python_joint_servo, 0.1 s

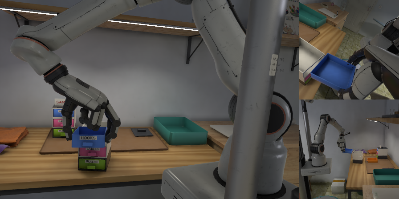R joints -61 27 94 -54 117 134, 352 352 184, 14 -5 -99, -27 -96 1, 90, tips 22 12 177, 34 123 178, 9 123 178, -15 61 79, -31 60 72. Torso joints 507. Base. Camera -335 474 421, 90 -41 -17, -40 -91 7
arm.servo_j([-1.070, 0.466, 1.644, -0.936, 2.035, 2.340])
arm.gripper.move(0.090)
arm.move_thumb(0.022, 0.012, 0.177)
arm.move_index(0.034, 0.123, 0.178)
arm.move_middle(0.009, 0.123, 0.178)
arm.move_ring(-0.015, 0.061, 0.079)
arm.move_little(-0.031, 0.060, 0.072)
torso.move(0.507)
base.move(0.000, 0.000, 0.000)

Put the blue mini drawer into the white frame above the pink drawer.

arm.servo_j([-1.070, 0.497, 1.659, -0.887, 1.956, 2.388])
arm.gripper.move(0.075)
arm.move_thumb(0.024, 0.044, 0.173)
arm.move_index(0.033, 0.106, 0.177)
arm.move_middle(0.009, 0.108, 0.176)
arm.move_little(-0.030, 0.060, 0.072)
